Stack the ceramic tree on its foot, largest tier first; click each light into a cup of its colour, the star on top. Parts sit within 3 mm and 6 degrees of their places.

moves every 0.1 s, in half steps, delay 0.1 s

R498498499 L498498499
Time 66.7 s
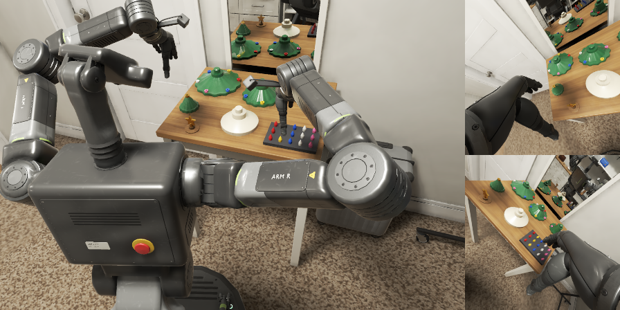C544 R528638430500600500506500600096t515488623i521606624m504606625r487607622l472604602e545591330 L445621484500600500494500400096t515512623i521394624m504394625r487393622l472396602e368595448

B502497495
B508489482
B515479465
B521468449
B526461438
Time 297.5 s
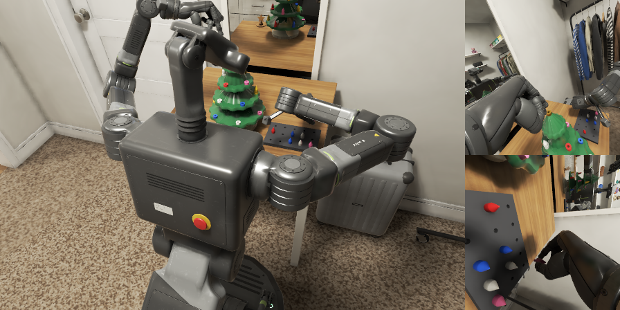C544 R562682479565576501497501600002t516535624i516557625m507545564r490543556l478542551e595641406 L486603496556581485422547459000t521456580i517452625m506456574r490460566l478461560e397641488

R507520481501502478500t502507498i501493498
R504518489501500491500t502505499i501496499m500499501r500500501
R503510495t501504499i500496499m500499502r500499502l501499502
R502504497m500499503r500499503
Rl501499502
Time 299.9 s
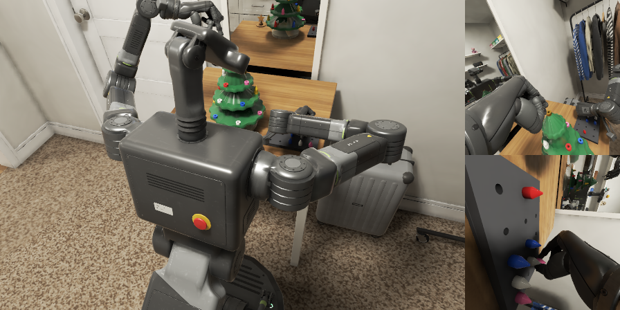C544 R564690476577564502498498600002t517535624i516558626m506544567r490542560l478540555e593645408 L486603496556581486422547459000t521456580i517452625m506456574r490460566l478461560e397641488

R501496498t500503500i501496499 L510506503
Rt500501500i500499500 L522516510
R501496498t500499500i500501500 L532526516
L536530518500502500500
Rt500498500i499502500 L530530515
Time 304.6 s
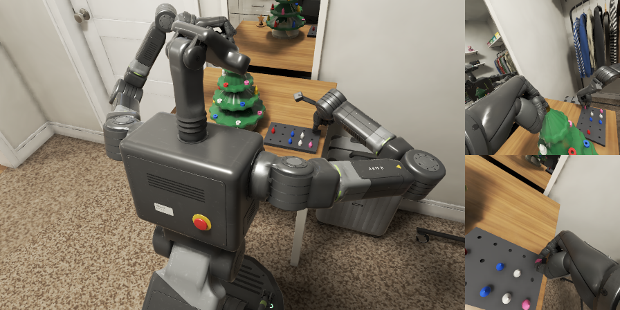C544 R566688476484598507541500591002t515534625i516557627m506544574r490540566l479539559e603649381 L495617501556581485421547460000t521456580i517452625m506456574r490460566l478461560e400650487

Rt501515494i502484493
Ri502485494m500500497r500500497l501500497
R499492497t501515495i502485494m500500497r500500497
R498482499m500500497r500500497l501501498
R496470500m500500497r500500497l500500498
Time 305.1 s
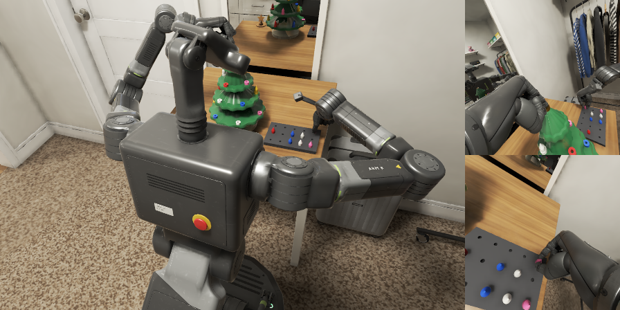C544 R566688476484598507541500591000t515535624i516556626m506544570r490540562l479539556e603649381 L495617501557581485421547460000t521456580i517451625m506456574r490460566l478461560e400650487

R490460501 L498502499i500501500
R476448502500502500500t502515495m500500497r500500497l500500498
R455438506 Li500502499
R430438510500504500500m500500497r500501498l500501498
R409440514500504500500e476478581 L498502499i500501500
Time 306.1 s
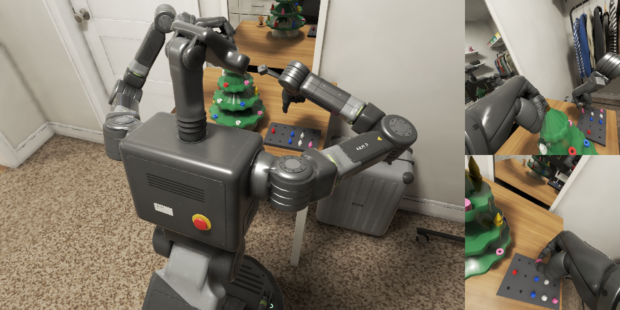C544 R537666481484598508546500589001t515535624i516556626m506545563r490541557l478541551e593641408 L495617501557581485421548460000t521456580i517451625m506456574r490460566l478461560e399650487

R444502516500502500500r499501499
R464506514 Li500502500
R476508509 Li501504499
Li501505499
R497500501
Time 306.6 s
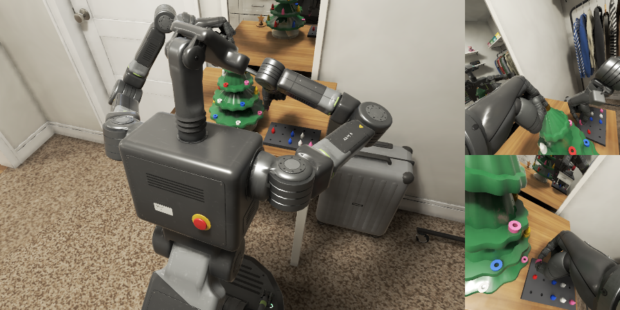C544 R523666486485599508548500588001t515535624i516556626m506545563r490542556l478542551e584641421 L494617501557581485422548460000t521456580i517450625m506456574r490460566l478461560e399650487

Li500505498
Li500503499
R499498497
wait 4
R502498497
hold
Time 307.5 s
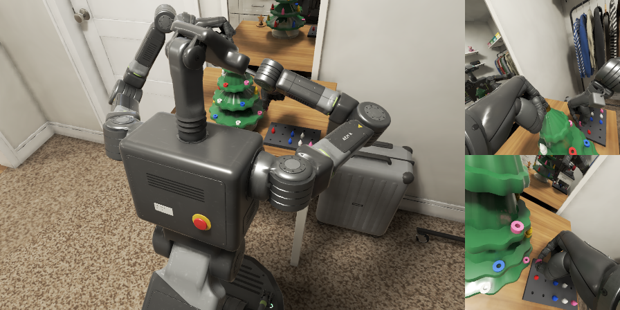C544 R522667486485598508548500588001t515535624i516556626m506545563r489542556l478542551e584641421 L494617501557581485422548460000t521456580i517452624m506456574r490460566l478461560e399650487

hold
R501498498
hold
Li500502499
R495500501
R483500509
R476502514 Li499500500
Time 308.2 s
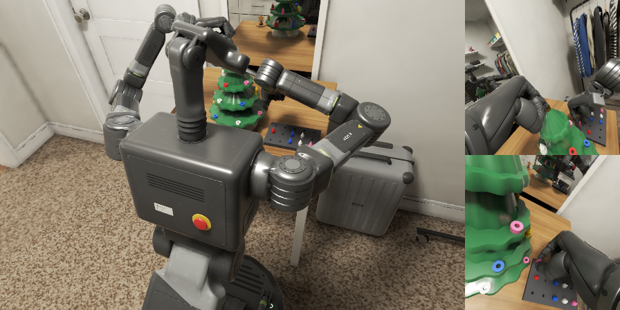C544 R522667486485598508548500588001t515535624i516556626m506545563r489542556l478542551e584641421 L495617501557581485422548460000t521456580i517454624m506456574r490460566l478461560e399650487

R474504513502500501500 Li499500500
R481508510
R488510505 Li500501500
R495510501
R498510499
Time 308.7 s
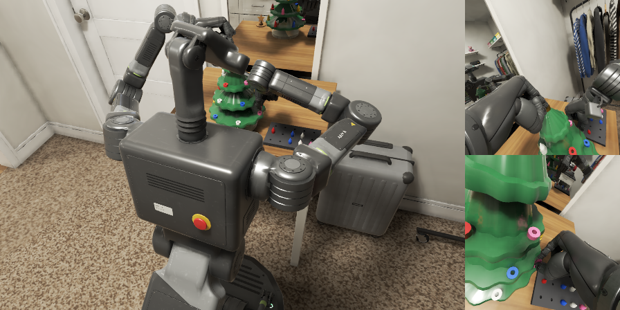C544 R517669489484598509548500588001t515535624i516556626m506545563r489542556l478542551e580642425 L494617501557581485422548460000t521456580i517452625m506456574r490460566l478461560e399650487

R501510498
R501512498
R501514498e502502497 L502506497
R501520498 L501508498
R500520500 L499510497
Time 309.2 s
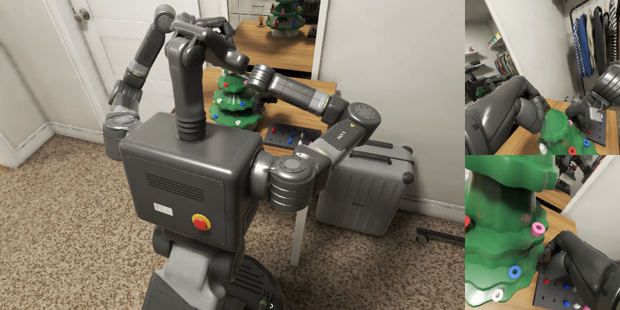C544 R517672489484598509548499588001t515535624i516556626m506545563r489542556l478542551e580643424 L494617501557581485422548460000t521456580i517451625m506456574r490460566l478461560e399650487

R498516499 L500510500
R498508499 L501504503
R498500499 L502496504i501505498
R501496498 L503492502i501505498
Li501505498
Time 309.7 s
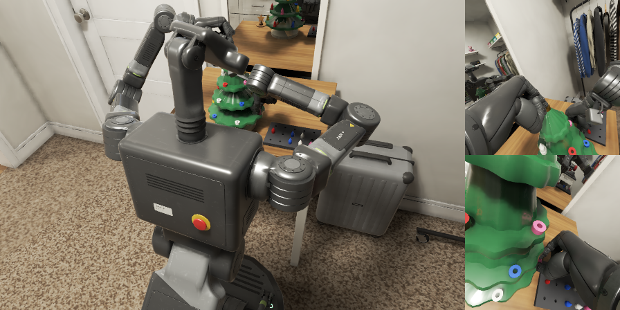C544 R516672490484598509548500588001t516535624i516556626m506545563r489542556l478542551e579644425 L494617502556581485421547460000t521456580i518454624m506456574r490460566l478461560e400650487

Li500501500
Li500498501
hold
Li500498501
hold
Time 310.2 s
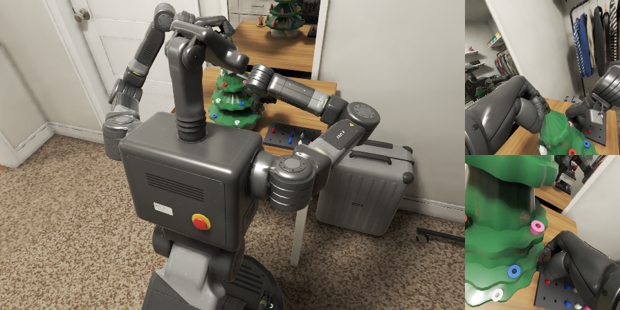C544 R516672490484598509548500588001t516535624i516556626m506545563r489542556l478542551e579644425 L494617502556581485421547460000t521456580i518454624m506456574r490460566l478461560e400649487

hold
L502498497
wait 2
Rt500508498i501492498 L504488498
Rt499500500i500499500 L505480499
Rt500499500i500501500 L505484499
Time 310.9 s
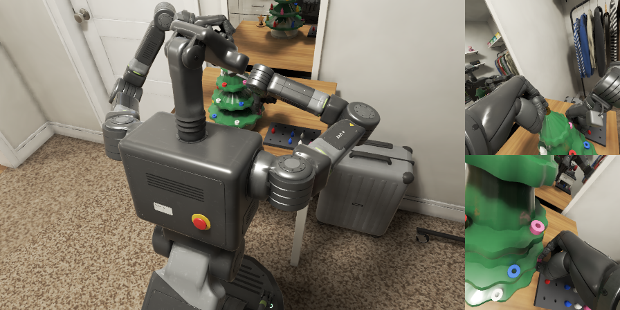C544 R516672490484598509548500588002t516534624i516557626m506545563r489542556l478542551e579643425 L495615502556581485421547460000t521456580i518452625m506456574r490460566l478461560e401648488

Rt500499500i500502500
Rt500498499i500502499
R501498498t499498500i499503500
Rt499492500i499510499m500499504r500500503l501498502
Ri499508500r500499504l501497503
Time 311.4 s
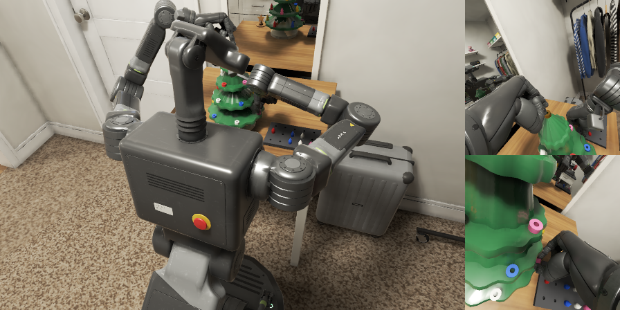C544 R517672490484598509548500588007t516531624i516560626m506545563r489542556l478542551e579644425 L495614502556581485421547460000t521456580i518452625m506456574r490460566l478461560e401648488

Rt499496500m500499508r501497504l500499504
Rt499500500m500500505r500499505l500499503
R500498500500498500500t500501500m500501504r500500504
R500498507500490500500t500501500m500500502r500500504l501500502
R503498515500482500500m500500502r500500502l501500502
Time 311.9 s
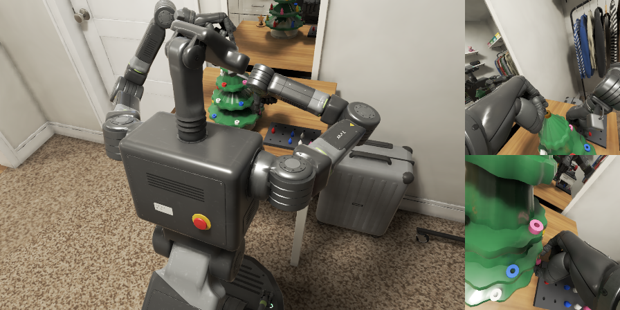C544 R516672490484598508546500589015t515526624i515567626m507544571r490540563l478539556e579643425 L495614502556581485421547460000t521456580i518452625m506456574r490460566l478461560e401648488

R509498521500478500500m500500502r500500502
R510498522502474501500m500500502l500500502
R510498527502472501500r500500501
R509498528502470501500t500502500m500500502l500500502
R507498532501468498500t500503500
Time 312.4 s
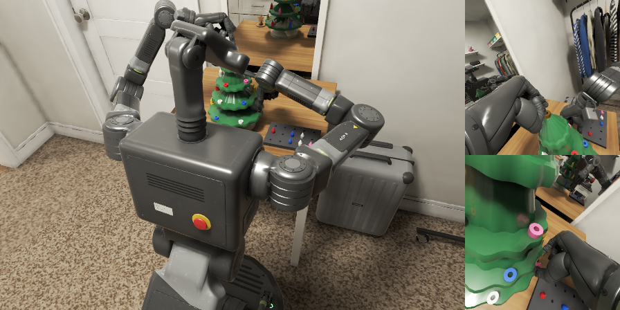C544 R518672496483598505526500597016t515525625i515567626m507544573r490540566l478539559e581644423 L495614502556581485421547460000t521456580i518452625m506456574r490460566l478461560e401648488

R504498533501466498500
R501498531502464501500
R499498530502464501500t500503499e497496505
R497498529502464501500
R495498529500464500500 L499496497
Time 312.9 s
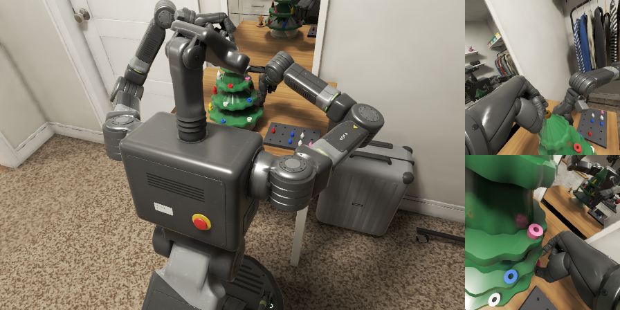C544 R518672505482598499492500600014t515527624i515567626m507544575r490540566l478539560e581643424 L495614502556581485421547460000t521456580i518452625m506456574r490460566l478461560e401648488

R493498528502464501500
R491496527502466501500
R490498525502466501500
R489498524501468498500
R489498519501472498500
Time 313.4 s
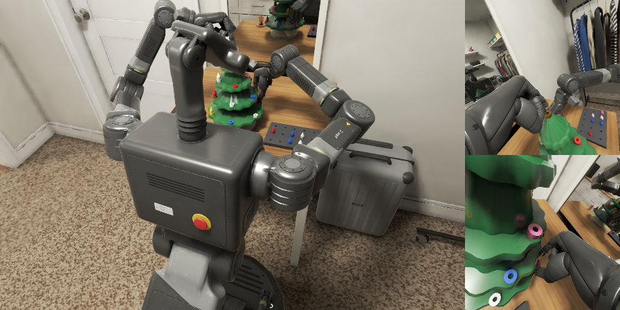C544 R516672512483598494465499594014t515527624i515567626m507544575r490540566l478539560e576644428 L495614502556581485421547460000t521456580i518452625m506456574r490460566l478461560e401648488

R490496517500474500500
R490498513502478501500
R491498511502482501500
hold
hold
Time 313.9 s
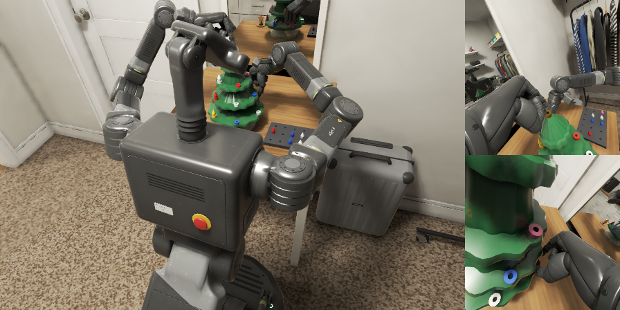C544 R514672516484598491447499585014t515527624i515567626m507544575r490540566l478539560e570644432 L495614502556581485421547460000t521456580i518452625m506456574r490460566l478461560e401648488

hold
hold
R512490500t500501500
R524482502t500499500
R540474502
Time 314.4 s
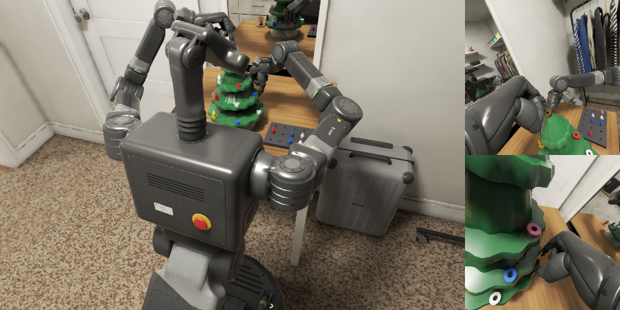C544 R515671516484598491447499585013t515528624i515567626m507544575r490540566l478539560e570644433 L495614502556581485421547460000t521456580i518452625m506456574r490460566l478461560e401648488

R551474495 L502498497
R560478472500498500500e536488474
R564486449
R564496426498498499500
R562508409498498499500
